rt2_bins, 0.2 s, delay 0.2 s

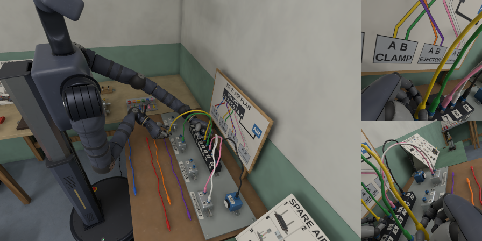R 428 -121 131, 86 -19 -48, -21 -98 0, 0, tips 20 35 106, 19 55 108, 7 44 63, -10 43 56, -22 42 51. L 601 -213 88, -27 -80 -53, -92 39 -11, 0, tips 20 -36 105, 19 -56 108, 7 -45 62, -10 -43 56, -22 -42 51. Base. Camera 97 -815 843, 38 68 -63, 89 -46 4

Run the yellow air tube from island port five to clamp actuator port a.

0 128 128 128 128 128 128 255 127 128 128 128 128 128 128 128 128 128 128 128 128 128 128 129 128 131 126 128 128 255 128 128 128 128 128 128 128 128 128 128 128 128 128 128 128 128 128 128
